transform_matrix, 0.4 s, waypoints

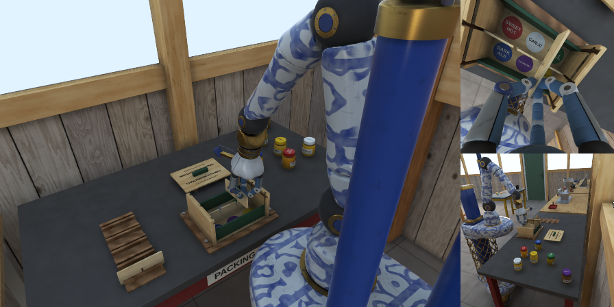R 378 27 100, 16 3 -99, 1 -100 -3, 0, tips 0 -10 146, 6 4 145, -5 4 145. Base. Camera -205 419 660, 73 -44 -52, -54 -84 -5
matrix: 0.987 0.009 0.163 0.378 0.005 -1.000 0.029 0.027 0.163 -0.028 -0.986 0.100; gripper: 0.000; thumb: 0.000 -0.010 0.146; index: 0.006 0.004 0.145; middle: -0.005 0.004 0.145
base: 0.000 0.000 0.000

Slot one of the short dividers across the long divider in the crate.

matrix: 0.982 0.010 0.188 0.376 0.006 -1.000 0.024 0.027 0.189 -0.023 -0.982 0.085; gripper: 0.022; thumb: 0.000 0.013 0.132; index: -0.019 -0.011 0.124; middle: 0.020 -0.011 0.123
